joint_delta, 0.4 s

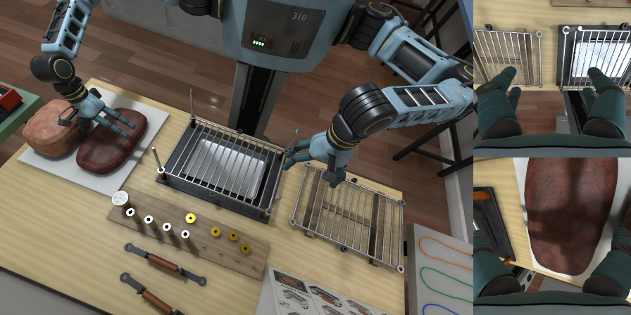R joints 96 102 -115 101 105 -68 95, 345 -468 85, 8 32 -94, -19 -92 -33, 112, tips 19 -93 114, 19 89 117, -19 93 114, -19 -93 114. L joints 95 41 -85 105 -84 96 -37, 452 129 253, 1 -1 -100, -20 -98 1, 105, tips 18 61 131, 19 -61 131, -19 -61 131, -19 61 131. Torso joints 702. Base. Camera 741 -86 744, -50 5 -87, -13 98 13

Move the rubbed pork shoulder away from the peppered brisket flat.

R500503502503504494508500t500499499i500500500m500502498r500499499 L500502500502500499500499i500500500m500501500r500499500 B500500500
